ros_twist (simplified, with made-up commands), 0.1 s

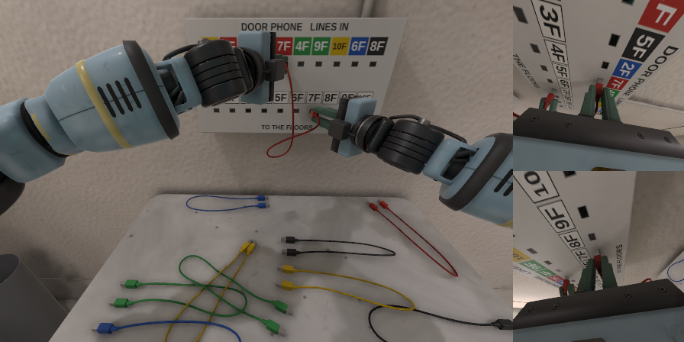R 745 -126 1060, 86 51 0, 0 0 -100, 12. L 743 -32 1165, 87 -49 0, 0 0 100, 12. Base. Head 2 31. Camera 240 3 1205, 86 3 -51, 3 -100 0

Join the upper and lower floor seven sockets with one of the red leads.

right_twist: {linear: {x: 0.000, y: 0.000, z: 0.000}, angular: {x: 0.00, y: 0.00, z: 0.00}}
right_gripper: {position: 0.000}
left_twist: {linear: {x: 0.003, y: -0.006, z: 0.005}, angular: {x: 0.00, y: 0.00, z: 0.00}}
left_gripper: {position: 0.000}
cmd_vel: {linear: {x: 0.000, y: 0.000}, angular: {z: 0.00}}
head: {pan: 0.00, tilt: 0.00}
